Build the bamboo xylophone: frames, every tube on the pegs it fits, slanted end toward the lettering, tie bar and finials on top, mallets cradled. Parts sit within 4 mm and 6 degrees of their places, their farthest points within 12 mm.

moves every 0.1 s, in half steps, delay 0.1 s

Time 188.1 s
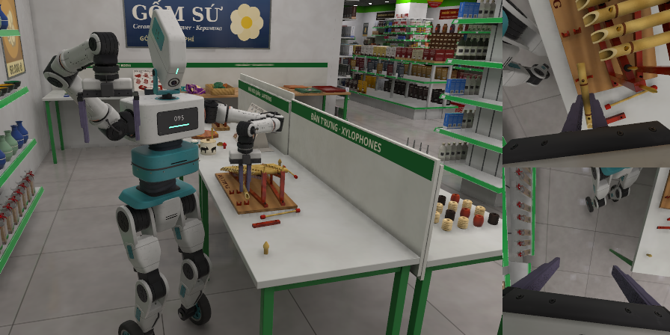C518 R402575535500600501596500527128e349531584 L498658652500600501599500516017e531598719

hold
hold
hold
hold
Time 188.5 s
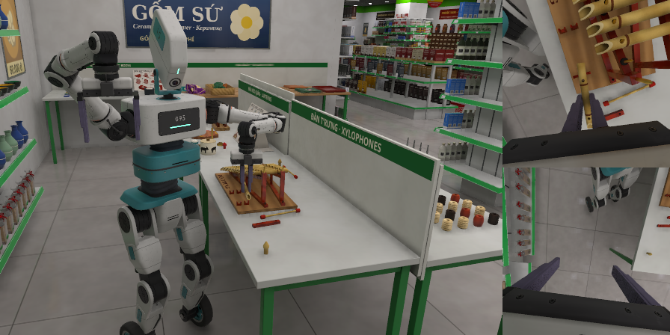C518 R402574536500600500596500527128e349531584 L498658652500600500599500515017e532598719

hold
hold
L500486500
L500468500
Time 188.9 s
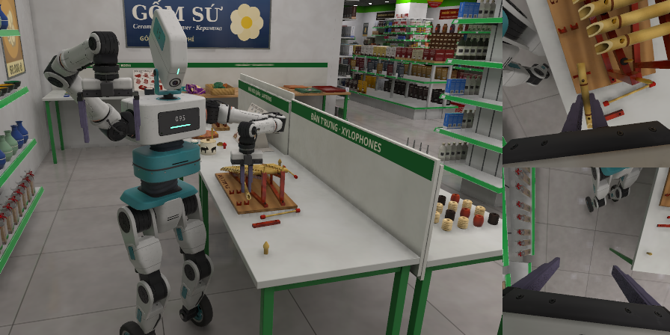C518 R402574536500600500596500527128e349531584 L498657652500600500599500515017e532597718

L504442502500504500500
L507420508500512500500
L520406518500530500500
Re500500500 L533404529502548499500e501438534
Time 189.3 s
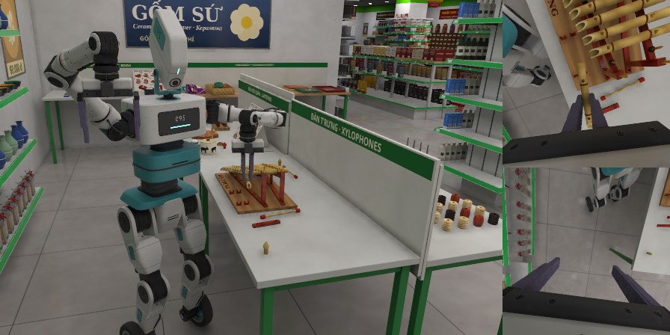C518 R402574535500600500596500527128e349531584 L500641653500600499600500504017e532590720

L540422537503560501500e500446547
L544444539503566501500e496464553
L545464541500568500500e492476553
L545474541500570500500e491488552
